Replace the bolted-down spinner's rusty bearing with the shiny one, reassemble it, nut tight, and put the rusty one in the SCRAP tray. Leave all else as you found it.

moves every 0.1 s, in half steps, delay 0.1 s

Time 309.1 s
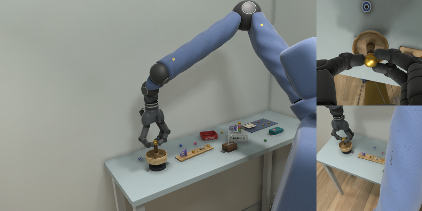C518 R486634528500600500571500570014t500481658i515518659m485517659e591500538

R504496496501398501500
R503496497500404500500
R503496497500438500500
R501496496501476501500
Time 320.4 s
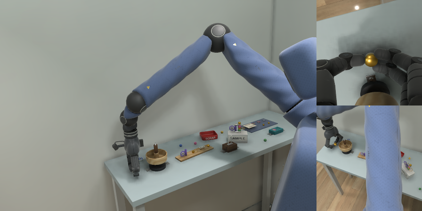C518 R461662517500600500479500598014t500481658i515518659m485517659e560521536

hold
hold
hold
R500498497501502499500t500506498i500496498m500496499
R500498497501504499500t500502499i500498499m500499499
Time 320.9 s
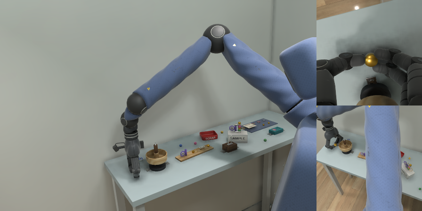C518 R461663517500600500479500598014t500481658i515518659m485517659e560521537

R500498497500504500500t500499500i500501500m500501500
R500498497500504500500t500498500i500502500m500502500
R500498497500504500500t500496500i500503500m500503500
R500498497500504500500t500495500i500504500m500504500
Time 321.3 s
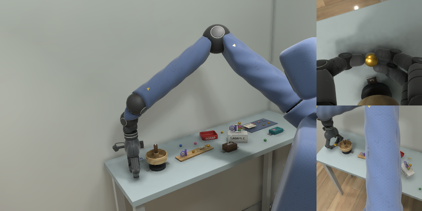C518 R461663517500600500482500598017t500480658i515520660m485519659e560522537

R500498497500504500500t500489501i500509500m500510500
R500494497t500489500i500509500
R500472497500502500500t500490500m500506500
R501446499t500496500i500502500
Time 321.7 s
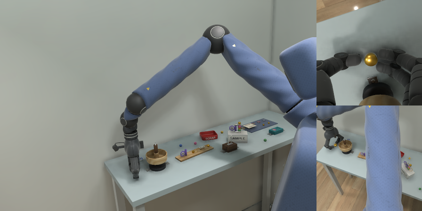C518 R461663517500600500485500599033t500471659i515527660m485527660e560522537

R508420500501506501500t500501500i500499500
R517408503500512500500t500503500
R530410510500522500500
R539420515500532500500
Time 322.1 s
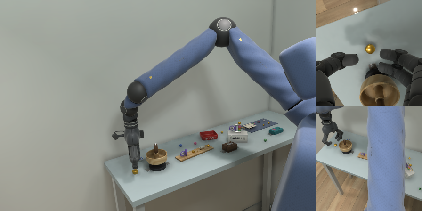C518 R463647518499600500490500599038t500468658i515529660m485529660e567514536

R545430518499536499500
R545438518500536497500
R545440518500536497500
R545442515500538497500
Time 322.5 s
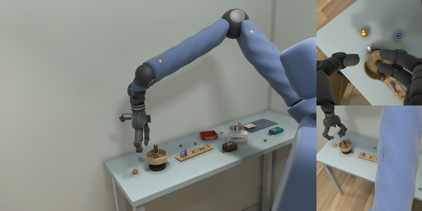C518 R472632522499600500515500599037t500470658i515528660m485529660e580507539

R546448516501538499500
R544462516500534500500e542486515
R535502513499528499500e524504524
R527544510500522497500
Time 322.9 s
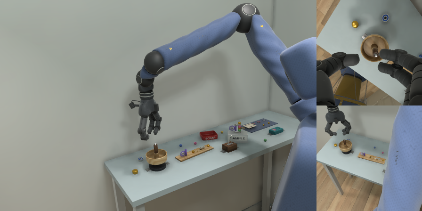C518 R482621526499600500542500591037t500470658i515528660m485529660e592503543

R513570504
R504574499500504500500
R500562497
R501544496
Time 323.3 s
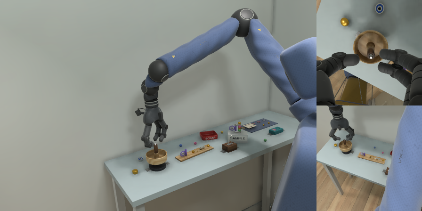C518 R486634528500600500551500586037t500470658i515528660m485529660e591509550

R501522496
hold
hold
hold
